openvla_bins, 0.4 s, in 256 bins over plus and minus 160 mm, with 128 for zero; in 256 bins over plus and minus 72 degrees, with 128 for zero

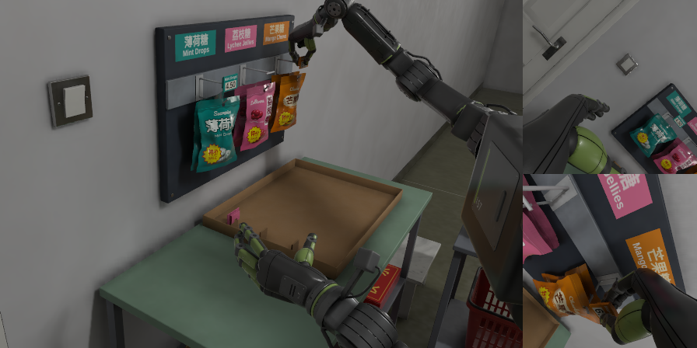R 123 -340 1375, 10 66 75, -89 -29 36, 4, tips 14 37 122, 24 57 125, 6 56 126, -10 43 56, -22 42 51. L 28 102 767, -6 -44 90, 98 12 12, 96, tips 15 12 123, 21 -106 124, 4 -106 125, -13 -107 122, -28 -104 102. Base. Camera 699, 6 -91 -41

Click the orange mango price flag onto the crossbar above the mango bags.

129 127 126 128 128 128 0 128 128 128 128 128 128 128 128 128 128 128 128 128 128 128 128 128 128 128 128 128 255 128 128 128 128 128 128 128 128 128 128 128 128 128 128 128 128 128 128
